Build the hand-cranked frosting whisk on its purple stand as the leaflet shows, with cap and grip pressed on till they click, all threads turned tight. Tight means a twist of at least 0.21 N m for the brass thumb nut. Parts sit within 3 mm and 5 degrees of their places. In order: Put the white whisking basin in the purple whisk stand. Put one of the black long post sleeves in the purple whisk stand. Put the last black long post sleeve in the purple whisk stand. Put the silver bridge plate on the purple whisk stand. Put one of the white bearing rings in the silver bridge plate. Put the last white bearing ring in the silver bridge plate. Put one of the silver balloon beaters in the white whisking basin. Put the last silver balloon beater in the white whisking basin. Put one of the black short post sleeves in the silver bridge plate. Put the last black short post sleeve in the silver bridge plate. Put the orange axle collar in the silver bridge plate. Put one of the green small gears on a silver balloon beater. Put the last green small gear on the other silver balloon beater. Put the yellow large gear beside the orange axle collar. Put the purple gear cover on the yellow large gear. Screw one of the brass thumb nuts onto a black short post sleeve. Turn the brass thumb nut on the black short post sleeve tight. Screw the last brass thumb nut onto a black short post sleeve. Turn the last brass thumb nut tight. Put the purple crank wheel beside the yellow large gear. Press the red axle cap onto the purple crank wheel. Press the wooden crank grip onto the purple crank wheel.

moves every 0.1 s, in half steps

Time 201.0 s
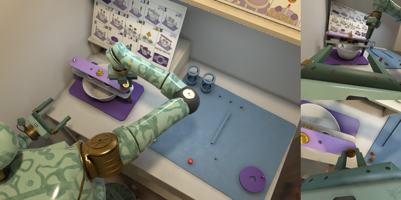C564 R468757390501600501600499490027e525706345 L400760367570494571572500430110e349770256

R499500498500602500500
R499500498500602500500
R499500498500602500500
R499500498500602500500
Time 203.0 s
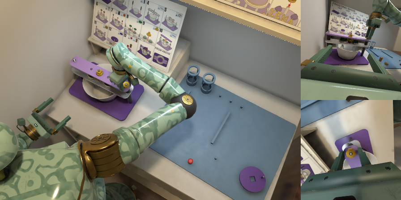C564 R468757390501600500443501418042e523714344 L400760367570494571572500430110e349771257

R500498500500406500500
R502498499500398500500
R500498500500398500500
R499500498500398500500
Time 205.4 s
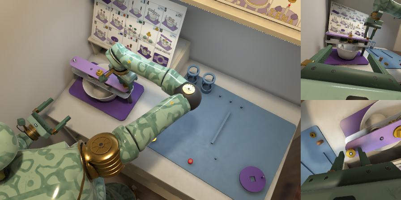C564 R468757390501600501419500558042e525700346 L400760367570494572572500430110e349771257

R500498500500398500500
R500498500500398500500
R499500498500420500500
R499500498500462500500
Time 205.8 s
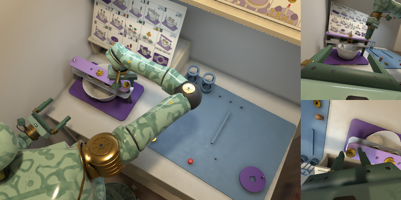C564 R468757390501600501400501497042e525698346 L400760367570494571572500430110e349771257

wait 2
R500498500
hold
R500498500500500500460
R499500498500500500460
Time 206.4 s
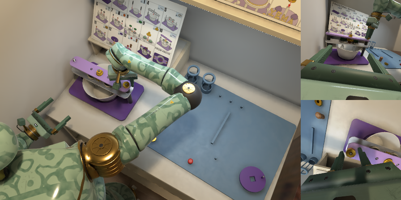C564 R468757390501600501400501496042e525698346 L400760367570494572572500430110e349771257

R499500498500500500460
R499500498500500500490
R499500498500524500490
R499500498500566500490
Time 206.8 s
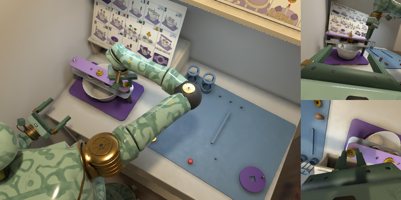C564 R468757390501600501400501504027e525698346 L400760367570494571572500430110e349771257

R499500498500594500500
R499500498500600500500
R499500498500602500500
R499500498500604500500
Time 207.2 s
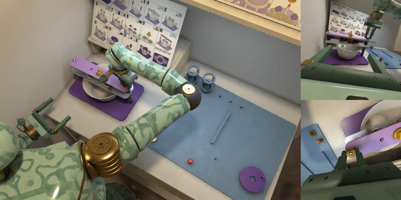C564 R468757390501600501429500570027e525700346 L400760367570494571572500430110e349771257

R499500498501602502500
R499500498501602502500
R499500498500604500500
R499500498500604500500
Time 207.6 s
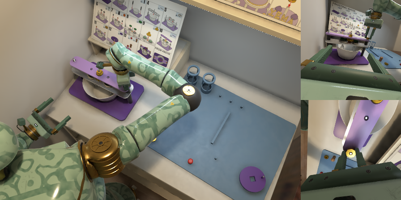C564 R468757390501600501500499600027e525702346 L400760367570494572572500430110e349771257

R499500498503602501500
R500500500502602499500
R500500500500602500500
R500500500500602500500
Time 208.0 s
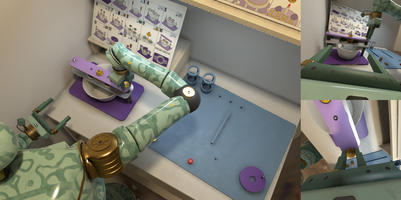C564 R468757390501600500570499571027e525704345 L400760367570494572572500430110e349771257

R500500500502602499500
R500500500502602499500
R500500500502602499500
R500500500502604499500
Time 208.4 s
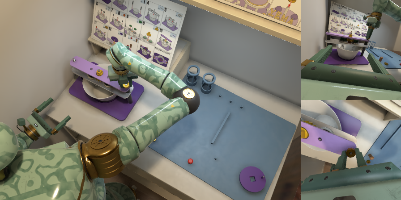C564 R468757390501600500600499500027e525706345 L400760367570494571572500430110e349771257

R500500500502602499500
R500500500502602499500e501506497
R500500500502602499500
R500500500502602499500
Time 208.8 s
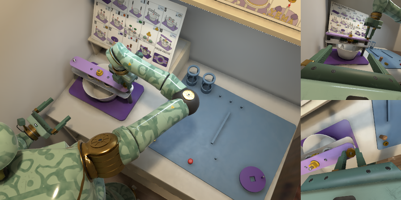C564 R468757390501600501571500430027e524708345 L400760367570494571572500430110e349770257

R500500500500602500500
R500500500500602500500
R500500500500602500500
R500500500500602500500
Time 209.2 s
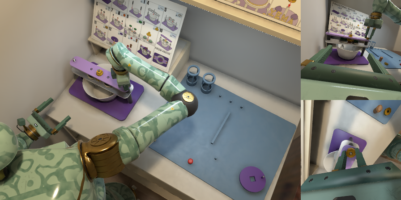C564 R468757390501600501501501400027e524711345 L400760367570494572572500430110e349771256

R502500499502604499500
R502500499502602499500
R500500500500578500500
R500500500500538500500
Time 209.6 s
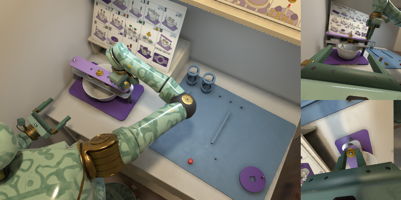C564 R468757390501600500435501424027e523715344 L399760367570494572572500430110e349771257

hold
hold
R502500499502500499515
hold
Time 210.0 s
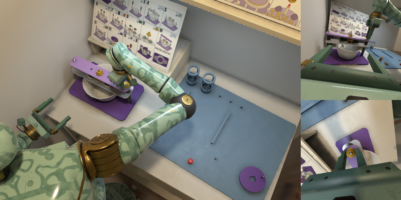C564 R468757390501600501431501427041e523715344 L400760367570494571572500430110e349771256

R499500498
hold
R499500498500492500500
R500500500498456501500
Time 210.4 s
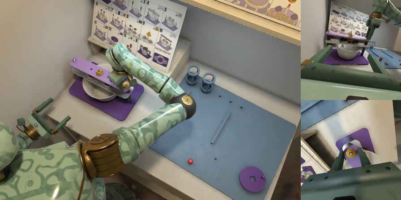C564 R468757390501600501433502426042e523715344 L400760367570494572572500430110e349771256

R500498500498418501500
R500498500500400500500
R500498500500398500500
R500498500500398500500
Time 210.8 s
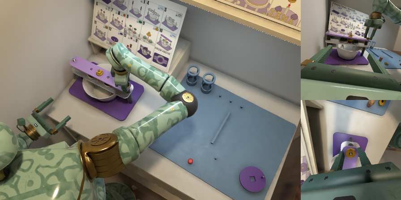C564 R468757390501600501497501400042e524711345 L400760367570494572572500430110e349771256

R499500498500398500500
R499500498500398500500
R500498500500398500500
R500498500500398500500
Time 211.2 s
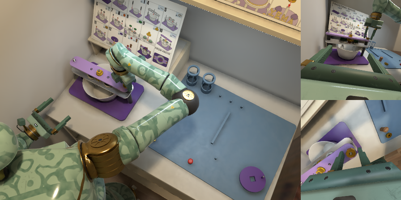C564 R468757390501600501568500427042e524708345 L400760367570494572572500430110e349771256

R500500500500398500500
R500500500500398500500
R501498497500396500500
R501498497500398500500
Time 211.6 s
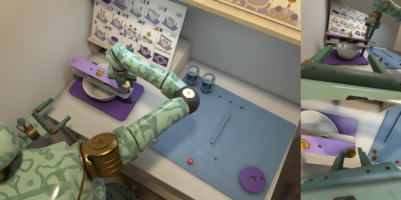C564 R468758390501600501600499497042e525705345 L400760367570494572572500430110e349771256

R500498500498398501500
R500500500498398501500
R500500500500398500500
R500498500500398500500
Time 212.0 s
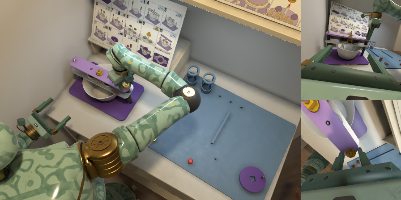C564 R468758390501600501573499568042e525703345 L400760367570494572572500430110e349771256

R499498498500398500500
R500498500500398500500
R500498500500398500500
R499500498500398500500
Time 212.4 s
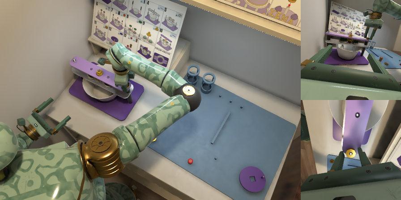C564 R468757390501600501503499600042e525701345 L400760367570494572572500430110e349771256

R499500498500398500500
R500500500499398498500
R500498500499398498500
R500498500498398501500
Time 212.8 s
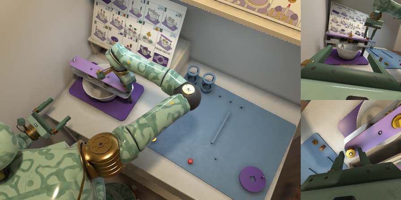C564 R468757390501600501432500573042e525700346 L400760367570494572572500430110e349771256

R500498500498398501500
R502500499500398500500
R500500500500404500500
R499500498500440500500
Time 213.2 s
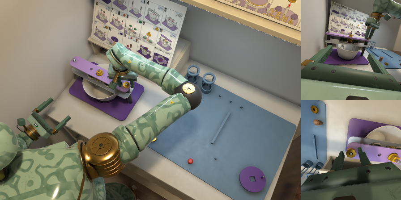C564 R468758390501600501400501505042e525698346 L400760367570494572572500430110e349771256

R499498498
hold
hold
hold
hold
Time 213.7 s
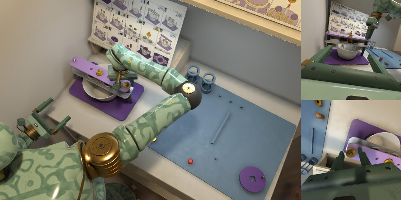C564 R468757390501600501400501497042e525698346 L400760367570494572572500430110e349771256

hold
R501500497
hold
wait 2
R500500500500500500460
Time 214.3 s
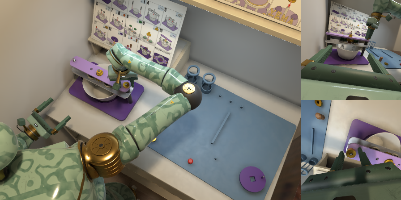C564 R468757390501600501400501497042e526698345 L400760367570494572572500430110e349771256

R500500500500500500460
R500500500500500500473
hold
R500500500500524500500
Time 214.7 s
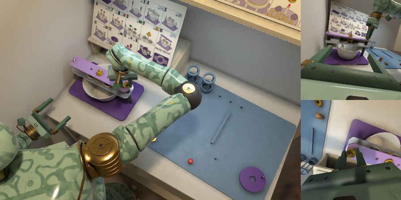C564 R468758390501600501400501499027e525698345 L400760367570494571572500430110e349771256

R500500500500564500500
R500500500500592500500
R500500500500602500500
R502500499500602500500
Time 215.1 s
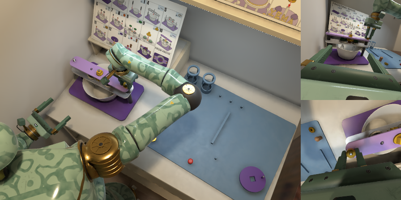C564 R468758390501600501422500563027e525700345 L400760367570494572572500430110e349771256

R502500499500602500500
R502500499500602500500
R502500499500604500500
R502500499500604500500
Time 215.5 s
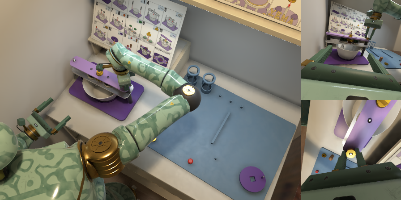C564 R468758390501600501490499599027e525701345 L399760367570494572572500430110e349771256

R502500499502602499500
R501500497502602499500
R501500497500602500500
R501500497500602500500
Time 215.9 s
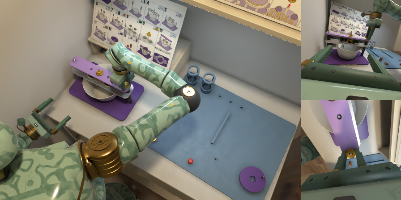C564 R468758390501600501563499578027e525703345 L400760367570494572572500430110e349771257

R501500497502602499500
R501500497502602499500
R501500497500604500500
R501500497500602500500
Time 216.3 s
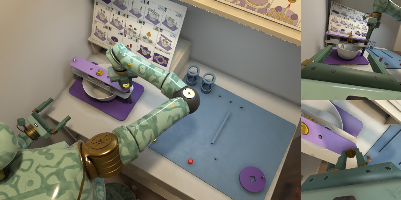C564 R468758390501600501599499510027e525705345 L400760367570494571572500430110e349771257

R500500496500602500500e503504496
R500500496500602500500
R500500496500602500500
R500500496500602500500
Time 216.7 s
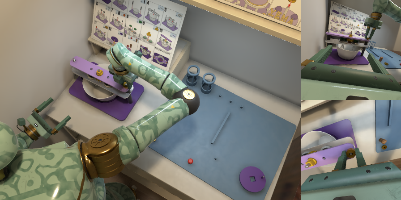C564 R468758390501600501578500437027e525707345 L400760367570494572572500430110e349770256

R500500496500604500500
R500500496500604500500
R498500496500602500500
R498500496500602500500
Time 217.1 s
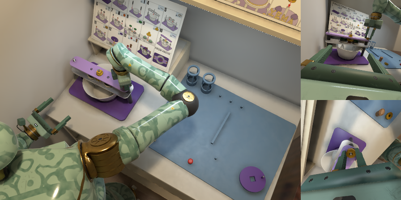C564 R469758390501600501510501400027e524710344 L400760367570494571572500430110e349770257

R499500498500602500500
R499500498500602500500
R499500498500602500500
R499500498502578499500
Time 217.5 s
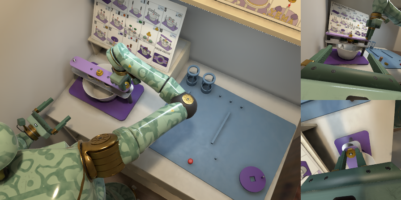C564 R468758390501600501439501421027e523714344 L400760367570494571572500430110e349770256

R499500498502536499500
R499500498500510500500
hold
hold
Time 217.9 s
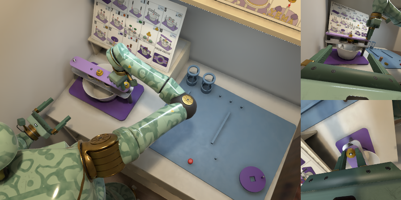C564 R468758390501600501431501427027e523715344 L400760367570494571572500430110e349770256

R499500498500498500515
hold
hold
hold
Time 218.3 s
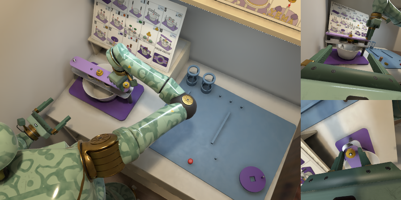C564 R468758390501600501432501427042e523715344 L400760367570494572572500430110e349770256

R500498500500476500500
R500498500500436500500
R500500500500408500500
R500500500500398500500
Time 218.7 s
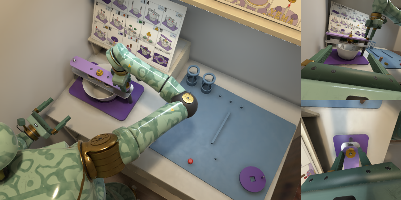C564 R468758390501600501477501403042e523712344 L400760367570494572572500430110e349770256

R502498499500398500500
R502498499500398500500
R500500500500398500500
R499500498500398500500
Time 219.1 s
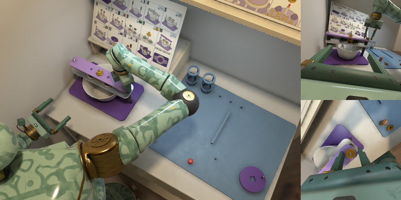C564 R468758390501600501553500415042e524709344 L400760367570494572572500430110e349770256

R499498498500398500500
R500498500500398500500
R500498500500398500500
R500500500500398500500
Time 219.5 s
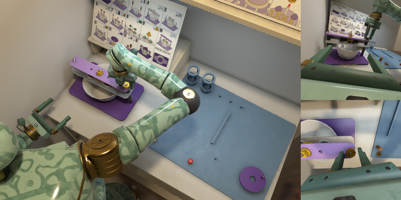C564 R468758390501600501597499478042e525706345 L400760367570494572572500430110e349770256

R500500500500398500500
R499498498500398500500
R499498498500398500500
R500498500500398500500
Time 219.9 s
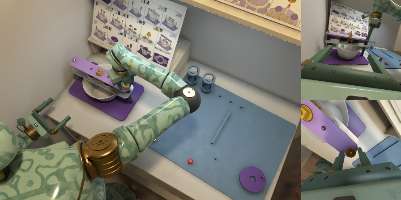C564 R468758390501600501585499553042e525704345 L400760367570494572572500430110e349770256

R500500500499398498500
R500500500499398498500
R500498500498398501500
R500498500498398501500
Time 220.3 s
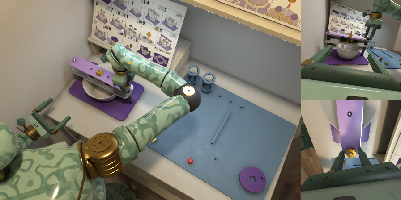C564 R468758390501600501523499597042e525702345 L400760367570494572572500430110e349770256

R499500498500398500500
R499500498500398500500
R502498499500398500500
R502498499500398500500
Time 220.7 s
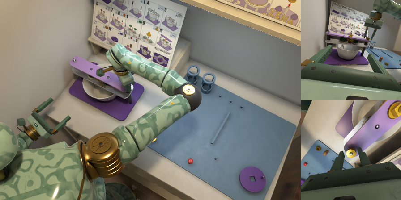C564 R469758390501600501447499585042e525700345 L400760367570494572572500430110e349770256

R500498500500398500500
R500500500499398498500
R500500500499398498500
R497498499498398501500
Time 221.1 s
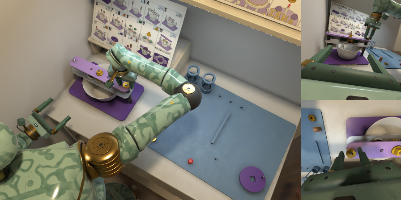C564 R468758390501600501403501523042e525699346 L400760367570494572572500430110e349770256

R499498498498422501500
R500498500500462500500
hold
hold
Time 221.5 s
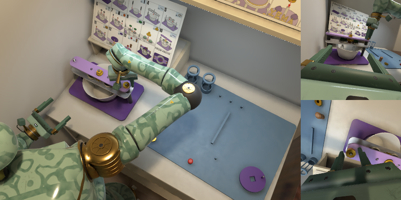C564 R468758390501600501400501496042e525698346 L400760367570494572572500430110e349770256

R501500497500502500460
R501500497500500500460
R500500500500500500472
hold
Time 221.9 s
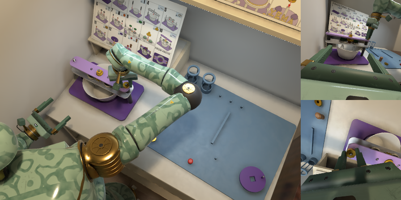C564 R468758390501600501400501496027e525698345 L400760367570494572572500430110e349770256

R500500500500508500500
R500500500500542500500
R500500500500580500500
R500500500500596500500
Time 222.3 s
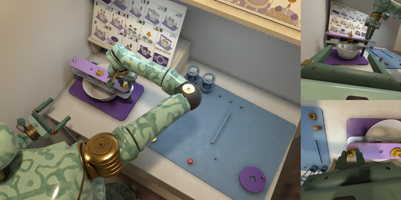C564 R468758390501600501404501528027e525699346 L400760367570494572572500430110e349770256

R502500499500600500500
R502500499500600500500
R502500499500600500500
R502500499500600500500
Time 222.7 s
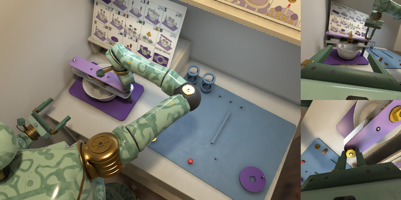C564 R468758390501600501459500591027e525701345 L399760367570494572572500430110e349770256

R502500499502600499500
R502500499502600499500
R502500499500600500500
R501500497500600500500
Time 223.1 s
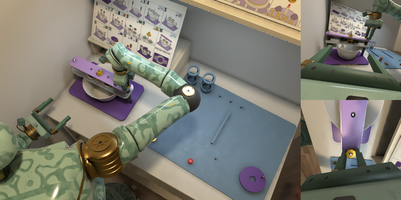C564 R468758390501600500533499594027e525703345 L399760367570494572572500430110e349770256

R501500497502600499500
R501500497502598499500
R503500496502598499500
R503500496502600499500e503504496
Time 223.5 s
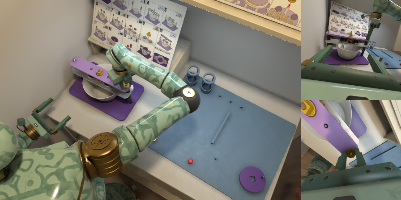C564 R468758390501600501589499545027e525704345 L399760367570494572572500430110e349770256

R501500497500600500500
R501500497500600500500
R500500496500600500500
R500500496500600500500
